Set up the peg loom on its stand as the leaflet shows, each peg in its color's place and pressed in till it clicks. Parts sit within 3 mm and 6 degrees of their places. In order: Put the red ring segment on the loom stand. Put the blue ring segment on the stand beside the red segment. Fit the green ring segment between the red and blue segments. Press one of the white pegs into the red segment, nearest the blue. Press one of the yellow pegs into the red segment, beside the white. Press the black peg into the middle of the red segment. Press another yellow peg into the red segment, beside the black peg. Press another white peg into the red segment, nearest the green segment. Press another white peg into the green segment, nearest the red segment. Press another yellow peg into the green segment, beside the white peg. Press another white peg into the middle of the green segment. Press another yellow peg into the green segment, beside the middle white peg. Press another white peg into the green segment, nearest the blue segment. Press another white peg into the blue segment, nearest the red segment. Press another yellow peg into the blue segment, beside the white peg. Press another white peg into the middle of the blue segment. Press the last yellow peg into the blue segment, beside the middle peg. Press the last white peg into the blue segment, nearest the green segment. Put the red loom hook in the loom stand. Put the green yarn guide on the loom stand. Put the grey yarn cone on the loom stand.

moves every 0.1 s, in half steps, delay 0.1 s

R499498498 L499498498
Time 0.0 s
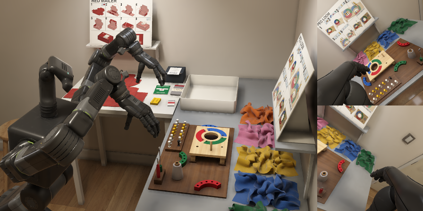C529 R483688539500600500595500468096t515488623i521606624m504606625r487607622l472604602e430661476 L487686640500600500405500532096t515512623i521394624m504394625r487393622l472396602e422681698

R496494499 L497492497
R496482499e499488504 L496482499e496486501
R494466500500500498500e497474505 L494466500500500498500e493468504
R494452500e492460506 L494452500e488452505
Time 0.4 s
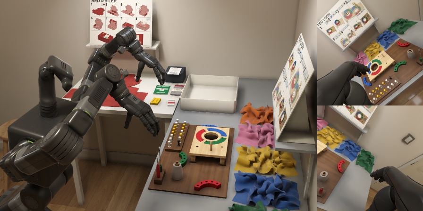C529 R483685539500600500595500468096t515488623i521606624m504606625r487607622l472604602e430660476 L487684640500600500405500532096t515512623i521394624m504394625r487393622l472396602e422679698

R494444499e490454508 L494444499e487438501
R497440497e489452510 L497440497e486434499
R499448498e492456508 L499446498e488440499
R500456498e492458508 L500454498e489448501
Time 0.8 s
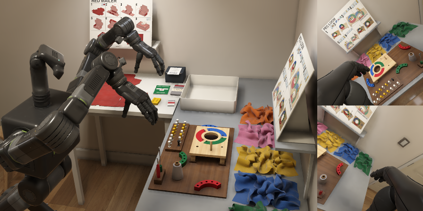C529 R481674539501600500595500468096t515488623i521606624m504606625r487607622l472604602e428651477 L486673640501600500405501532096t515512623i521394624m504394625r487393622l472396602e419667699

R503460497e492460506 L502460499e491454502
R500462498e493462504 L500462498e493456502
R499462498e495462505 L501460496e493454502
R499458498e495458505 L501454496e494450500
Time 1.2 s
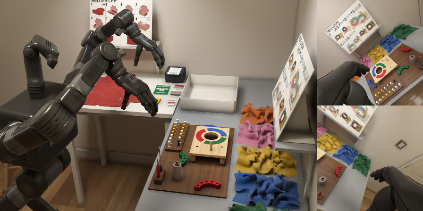C529 R482666539500600500595500468096t515488623i521606624m504606625r487607622l472604602e426643478 L486665640501600500405501532096t515512623i521394624m504394625r487393622l472396602e417656699

R501458496e495460505 L501456496e496452501
R503458497e497460505 L500458498e496454501
R503460497e497460505 L500460498e495454503
R500460498e497458503 L501460496e498454501
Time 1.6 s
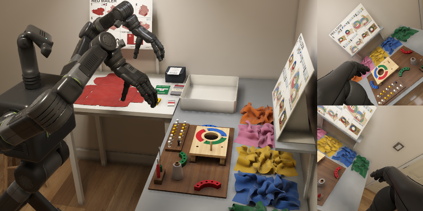C529 R482657539500600500595500468096t515488623i521606624m504606625r487607622l472604602e425635479 L486656640501600500405501532096t515512623i521394624m504394625r487393622l472396602e416646698

R500466498e498462501 L501464496e499458504
R501478496e500472500 L501476496e501472502
R501492496500500502500 Le503490503
L500498498500500502500
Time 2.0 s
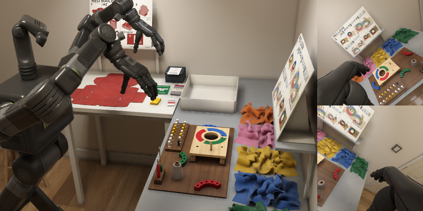C529 R483651539500600500595500468096t515488623i521606624m504606625r487607622l472604602e424627479 L487650640501600500405501532096t515512623i521394624m504394625r487393622l472396602e415637699

hold
hold
hold
hold
B500503501
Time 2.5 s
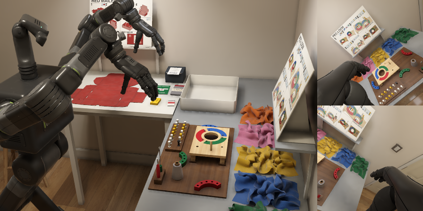C529 R483652539500600500595500468096t515488623i521606624m504606625r487607622l472604602e424627479 L487650640500600500405500532096t515512623i521394624m504394625r487393622l472396602e416637699

B501509502
B501518503
B502528505
B502537507
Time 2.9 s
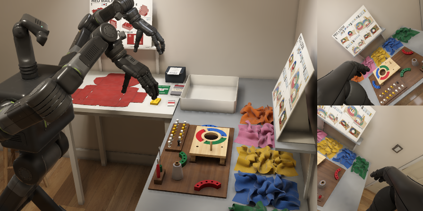C529 R484652542500600500595500469096t515488623i521606624m504606625r487607622l472604602e426627483 L487650643500600500405500531096t515512623i521394624m504394625r487393622l472396602e417637703

B503544509
B503549510
B504554511
B504556511
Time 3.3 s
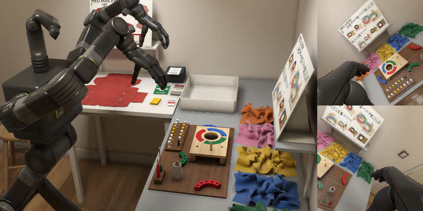C529 R492652562500600500596500471096t515488623i521606624m504606625r487607622l472604602e435627501 L493650663500600500404500529096t515512623i521394624m504394625r487393622l472396602e420637720

B504557511
B503557511
R497498495 B503555511
B503552510
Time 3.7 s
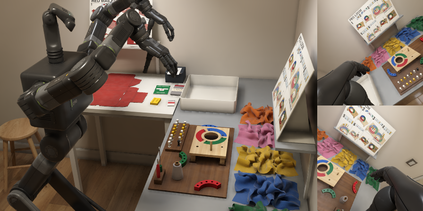C529 R501652588500600500597500474096t515488623i521606624m504606625r487607622l472604602e446627525 L499650690500600500403500526096t515512623i521394624m504394625r487393622l472396602e424637744

B503546509
B503540508
B502532507
B501523505
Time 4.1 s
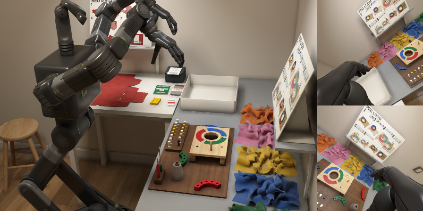C529 R508652611500600499597500477096t515488623i521606624m504606625r487607622l472604602e455627545 L503651712500600499403500523096t515512623i521394624m504394625r487393622l472396602e427636764

B501514502
hold
L498496493
hold
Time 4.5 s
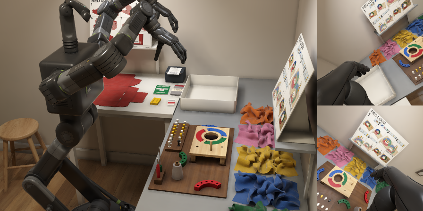C529 R510652618500600500597500478096t515488623i521606624m504606625r487607622l472604602e458627552 L504650719500600499403500522096t515512623i521394624m504394625r487393622l472396602e428636770

hold
hold
hold
hold
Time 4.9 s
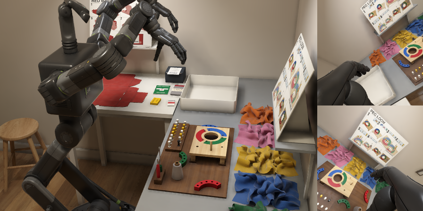C529 R510652617500600500597500478096t515488623i521606624m504606625r487607622l472604602e458627552 L504650718500600500403500522096t515512623i521394624m504394625r487393622l472396602e428637770

hold
hold
hold
hold
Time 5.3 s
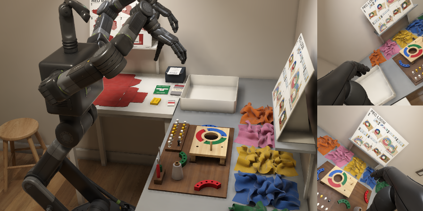C529 R510652617500600500597500478096t515488623i521606624m504606625r487607622l472604602e458627552 L504650719500600500403500522096t515512623i521394624m504394625r487393622l472396602e428637770

E488503
E462509
E429517
E403523
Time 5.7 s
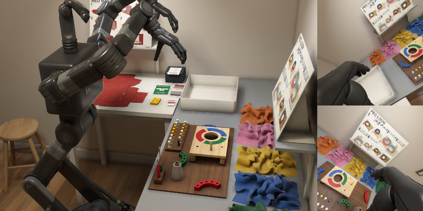C529 R510652618500600500597500478096t515488623i521606624m504606625r487607622l472604602e458627552 L504650719500600500403500522096t515512623i521394624m504394625r487393622l472396602e428637770

E395525
E408522
E439514
hold
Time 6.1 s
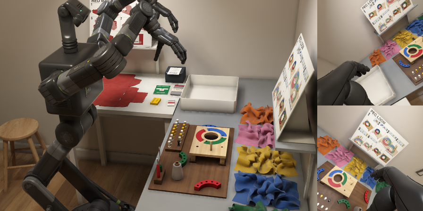C529 R510652617500600500597500478096t515488623i521606624m504606625r487607622l472604602e458627552 L504650719500600500403500522096t515512623i521394624m504394625r487393622l472396602e428637770

hold
hold
hold
hold
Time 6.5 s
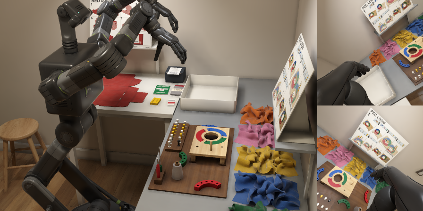C529 R510652617500600500597500478096t515488623i521606624m504606625r487607622l472604602e458627552 L504650719500600500403500522096t515512623i521394624m504394625r487393622l472396602e428637770

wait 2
Rr500499500
Ri501500500m501500500r500482501l500495503
Ri502500500r501452490l503467506
Rm502500500r502437461l507440489
Ri502500500r502455449l507442460
Rr502481459l502469454
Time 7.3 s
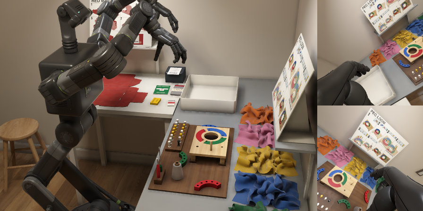C529 R510652617500600500597500478096t515488623i523605624m505606625r488559611l476571608e458627552 L504650719500600500403500522096t515512623i521394624m504394625r487393622l472396602e428637770

Rr501497482l501494468
Rr500499496l501500491
Rr500500495l501500496
R500500500
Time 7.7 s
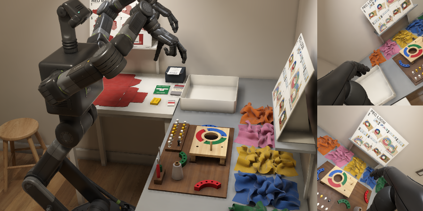C529 R510652617500600500597500478096t515488623i524605624m506606625r490540570l478539562e458627552 L504650719500600500403500522096t515512623i521394624m504394625r487393622l472396602e428637770

R499504504504500501500l500500498
R501510512511498504500l500500499
R500514520518498506500e506510499
R501518531522498507500e506512499
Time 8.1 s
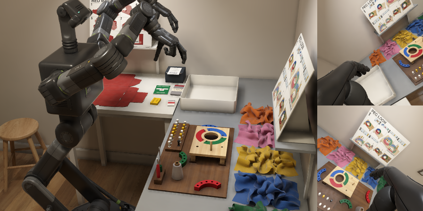C529 R510653619499600503598502478096t515488623i524605624m506606625r490540566l479539560e458628552 L504650719500600500403500522096t515512623i521394624m504394625r487393622l472396602e428637770

R498522539529498510500e508516498
R494526548536498513500e511524495
R493526555542498515500e513528493
R491524561547500520500e515534495
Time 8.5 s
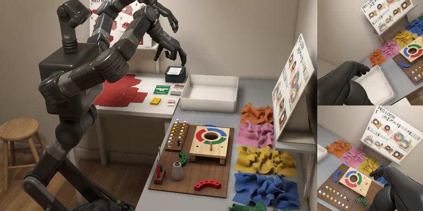C529 R510657628491597522597513481096t515488623i524605624m506606625r490540566l479539559e460631552 L504650719500600500403500522096t515512623i521394624m504394625r487393622l472396602e428637770

R488520566555502525500e515538493
R485514571559504528500e515542493
R483504573565508533500e515546493
R483494573568512540500e515550493
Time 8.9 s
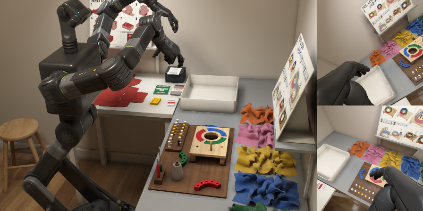C529 R507661643477580555593534489096t515488623i524605624m506606625r490540566l479539559e463639550 L504650719500600500403500522096t515512623i521394624m504394625r487393622l472396602e428637770

R487482570574516547500e515556493
R493470563577518553500e513556493
R503460551580522558500e510560492
R516450535582526566500e508566492
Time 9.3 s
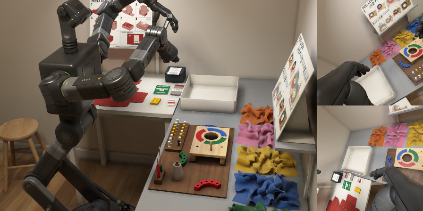C529 R504657660466534588577564505096t515488623i524605624m506606625r490540566l479539559e466649549 L504650719500600500403500522096t515512623i521394624m504394625r487393622l472396602e428637770

R531448520583528572500e507568492
R549450502585530580500e505572495
R568458481584532586500e501574494
R586470461585534590500e500574498
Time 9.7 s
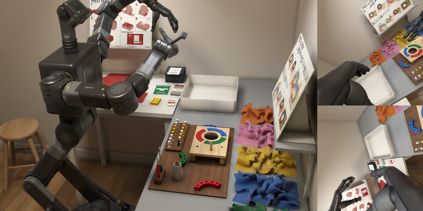C529 R511644665485466593543582537096t515488623i524605624m506606625r490540566l479539559e467663547 L504650719500600500403500522096t515512623i521394624m504394625r487393622l472396602e428637770

R596488442585534590500e496574499
R603508426586536592500
R601520421583536588500
R590516423578536577500
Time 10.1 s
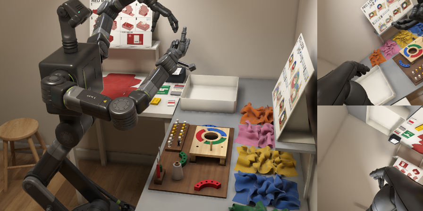C529 R532639654541428556507563577096t515488623i524605624m506606625r490540566l479539559e466677546 L504650719500600500403500522096t515512623i521394624m504394625r487393622l472396602e428637770

R573504431576534565500
R557492434574534556500e509518525
R549490432572534550500e511506524
R549498416577536551500e511502522
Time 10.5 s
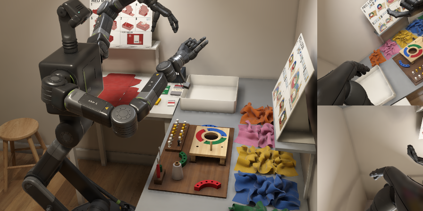C529 R550642637582442503508517598096t515488623i524605624m506606625r490540566l479539559e466685549 L504650719500600500403500522096t515512623i521394624m504394625r487393622l472396602e428637770

R554520392586538555500e506508519
R557548369594542555500e503512514
R552574354602548554500e500516508
R539592350605552549500e497520505
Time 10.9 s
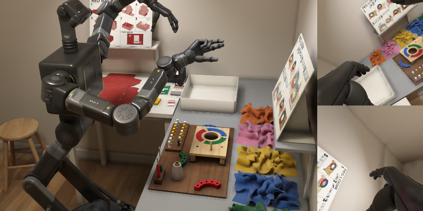C529 R561648615590489458536469588096t515488623i524605624m506606625r490540566l479539559e467686552 L504650719500600500403500522096t515512623i521394624m504394625r487393622l472396602e428636770

R522600356604554543500e497520503
R504602370598558536500e494518501
R489604384591560531500e496516501
R476598399583562525500e496514501
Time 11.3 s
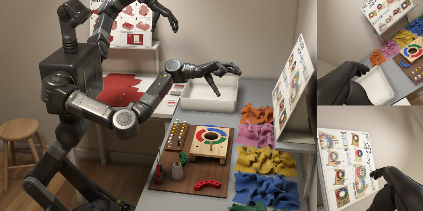C529 R566671586564552444575441531096t515488623i524605624m506606625r490540566l479539559e466691552 L504650718500600500403500522096t515512623i521394624m504394625r487393622l472396602e428637770

R468596411576564522500e496514501
R461584427566562520500e497512503
R455578436557562518500e497512503
R454568447550560516500e496510501
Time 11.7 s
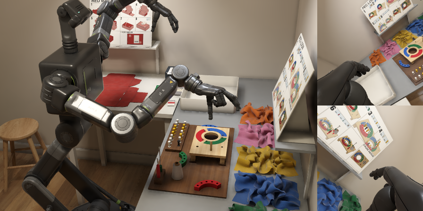C529 R559693568531587463583456466096t515488623i524605624m506606625r490540566l479539559e465694552 L504650719500600500403500522096t515512623i521394624m504394625r487393622l472396602e428637770

R453560455542556513500e496510501
R455552465536550513500e496510501
R457544472529544512500e498506500
R462536476523540511500e498504500
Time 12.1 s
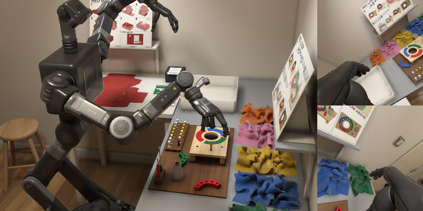C529 R549707560511598484564481426096t515488623i524605624m506606625r490540566l479539559e464697552 L504650719500600500403500522096t515512623i521394624m504394625r487393622l472396602e428637770

R467528481519532510500e498504500
R472522486514526509500e500504502
R479514490510520506500e500502502
R486510493507514505500e500500502
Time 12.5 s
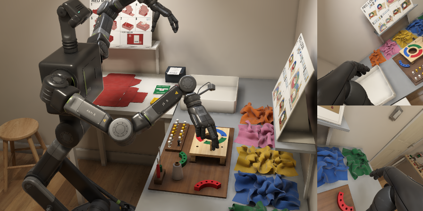C529 R542713557502600497545496411096t515488623i524605624m506606625r490540566l479539559e463698551 L504650719500600500403500522096t515512623i521394624m504394625r487393622l472396602e428637770

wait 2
R498498498
hold
R498498498
hold
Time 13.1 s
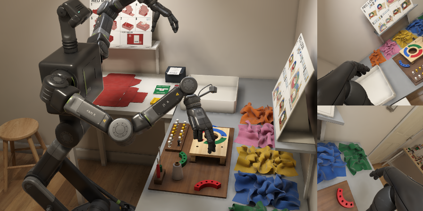C529 R540715556500600500539500408096t515488623i524605624m506606625r490540566l479539559e463698552 L504650719500600500403500522096t515512623i521394624m504394625r487393622l472396602e428637770

hold
hold
R497496497
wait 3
R498506498t500505501i500492501m500495500
R498514498t500510501i500486501m500489500
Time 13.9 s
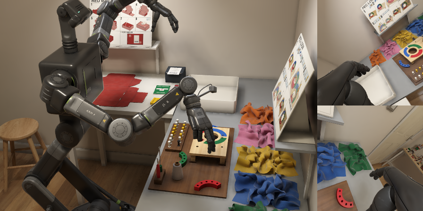C529 R540714556500600500539500408096t515488623i524605624m506606625r490540566l479539559e463698551 L504650719500600500403500522096t515512623i521394624m504394625r487393622l472396602e428637770

R498526498t500511501i500486501m500488500
R500532498t500513500i500489500m500488500
R498542498t500512500i500489500m500488500
R498548498t500513500i500489500m500488500
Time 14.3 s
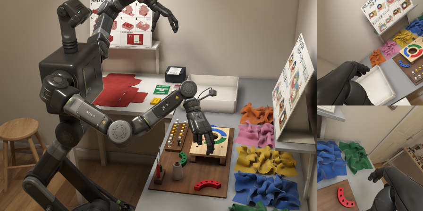C529 R540719556500600500539500408077t515500624i524590626m506594625r490540566l479539559e462701551 L504650719500600500403500522096t515512623i521394624m504394625r487393622l472396602e428637770

R498554498t500514500i500489500m500488500
R500552498t500512500i500488500m500488500
R498552498t500510500i500493500m500488500
R498552498t500508500i500494500m500495500
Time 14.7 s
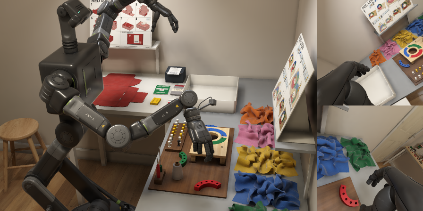C529 R540730556500600500539500408046t515516624i524576626m506579625r490540566l479539559e459706552 L504650719500600500403500522096t515512623i521394624m504394625r487393622l472396602e428637770

R498552498t500502500i500497500m500495500
R500552498t500503500
R500550498t500501500i500498500e492516502
R498552498t500508499i499495499m500496499r500500498l500500499e492514502
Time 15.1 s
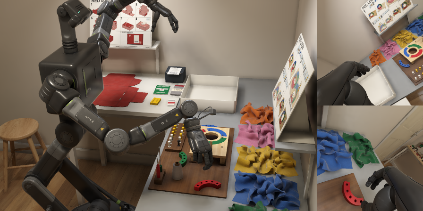C529 R540741556500600500539500408033t515522624i524570626m506571625r490540566l479539559e457710553 L504650719500600500403500522096t515512623i521394624m504394625r487393622l472396602e428637770

R498550498t500501500i500499500m500499500r500501500l501500500
R498548498i500501500r500500501
R498540498r500500501l500500501
R500532498t500499500
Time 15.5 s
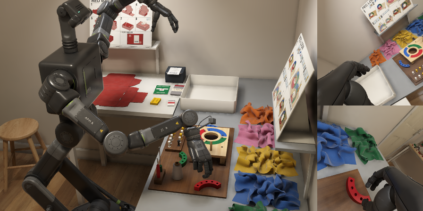C529 R540751556500600500539500408028t515525624i524568625m506569625r490540566l479539559e455713554 L504650719500600500403500522096t515512623i521394624m504394625r487393622l472396602e428637770

R500520498
R498514498
R500506498
hold
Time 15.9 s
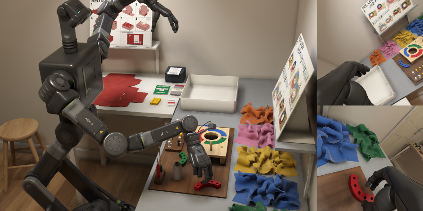C529 R540756556500600500539500408030t515524624i524569626m506569625r490540566l478539560e454715555 L504650719500600500403500522096t515512623i521394624m504394625r487393622l472396602e428637770

hold
hold
R498512502
R497526503
R497534503
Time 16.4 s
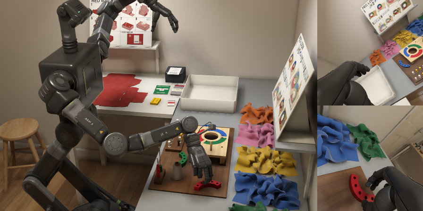C529 R540758556500600500539500408030t515524624i524569626m506569625r490540566l478539560e454715555 L504650719500600500403500522096t515512623i521394624m504394625r487393622l472396602e428637770

R500526498
R500518498
R500510498t500503500i500497500m500497500
R498504498t500505500i500494500m500495500
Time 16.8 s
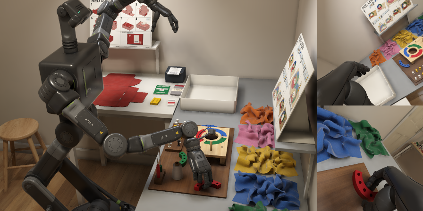C529 R540763556500600500539500408030t515524624i524569626m506569625r490540566l478539560e453717557 L504650719500600500403500522096t515512623i521394624m504394625r487393622l472396602e428637770

hold
Rt500504500i500494500m500495500
Rt500499500i500499500m500495500
Rt500503499i500497499m500498499
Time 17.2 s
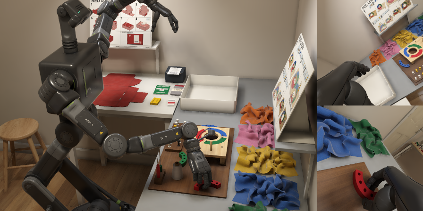C529 R540764556500600500539500408022t515528624i524565626m506564626r490540566l478539560e453717557 L504650719500600500403500522096t515512623i521394624m504394625r487393622l472396602e428637770

Rt501511497i499494498m500496498r500500498l501500498
Rt502520494i499491497m500494496r500500497
Rt502521493i498491497m500492496l501500497
R500488498t502520494i498490497m500491496r500500497l501500497
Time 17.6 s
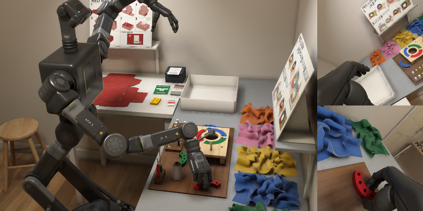C529 R540764556500600500539500408019t515529624i524563625m506563625r490540565l479539558e453717557 L504650719500600500403500522096t515512623i521394624m504394625r487393622l472396602e428637770

R500476498r500500497
R500456498r500500497l501500497
R498440500500498500500r500500497
R499418513500488500500e510476481
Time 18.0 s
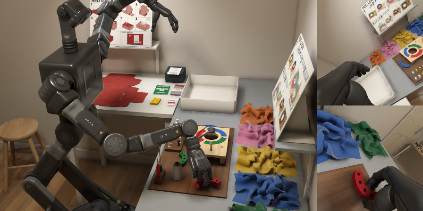C529 R540760556500600500539500408018t515530624i523563625m507563625r490540561l479539555e453716556 L504650719500600500403500522096t515512623i521394624m504394625r487393622l472396602e428637770

R500408529500478500500r500501497l500500498e512474479
R500414557500466500500e512478489
R500434584500456502500
R500452602500452502500r499501498l500501499
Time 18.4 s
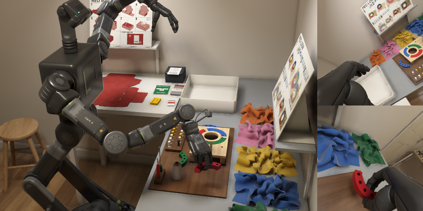C529 R540743562501600500552499414018t515530624i523563625m507563625r491540558l479539553e455712552 L504650718500600500403500522096t515512623i521394624m504394625r487393622l472396602e428637770

R502466610500450500500
R502478612500452500500
R500484615502450500500
R500490615502450500500m499491497r500502499l500501499e517496533
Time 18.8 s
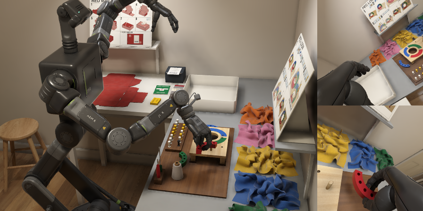C529 R540735585500600499578499437018t515530624i523563625m507563625r490541557l479540552e458711557 L504650719500600500403500522096t515512623i521394624m504394625r487393622l472396602e428637770

R500498613502452500500e518494535
R500504613500452500500e517496539
R500508613502452500500e516498544
R501516608502452500500
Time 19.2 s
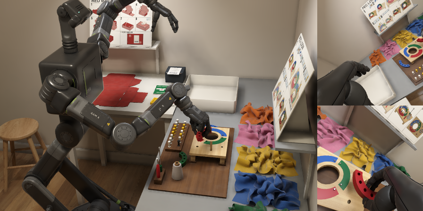C529 R540735609500600499595500468018t515530624i523563625m506563625r490543556l478541551e462711565 L504650719500600500403500522096t515512623i521394624m504394625r487393622l472396602e428637770

R501524600502452500500
R499538572500460500500
R499546541500472500500
R499542516502486500500
